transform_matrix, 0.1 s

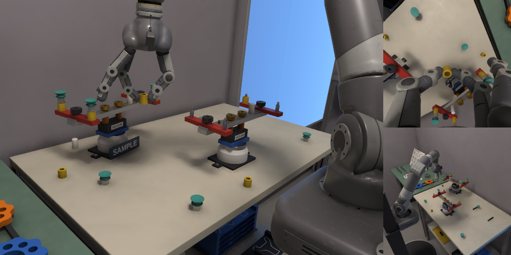R 529 170 234, 4 4 -100, 61 79 6, 14, tips 0 -20 175, 30 95 176, 0 18 177, -30 103 173. Base. Camera -74 634 428, 64 -68 -34, -71 -70 6
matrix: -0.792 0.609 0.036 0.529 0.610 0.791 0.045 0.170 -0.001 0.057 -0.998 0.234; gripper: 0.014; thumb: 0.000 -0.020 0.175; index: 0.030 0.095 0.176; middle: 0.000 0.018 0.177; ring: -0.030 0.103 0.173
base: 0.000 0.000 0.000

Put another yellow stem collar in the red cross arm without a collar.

matrix: -0.789 0.614 0.027 0.522 0.615 0.788 0.038 0.118 0.002 0.047 -0.999 0.238; gripper: 0.000; thumb: 0.000 -0.009 0.172; middle: 0.000 0.002 0.171; ring: -0.030 0.108 0.170
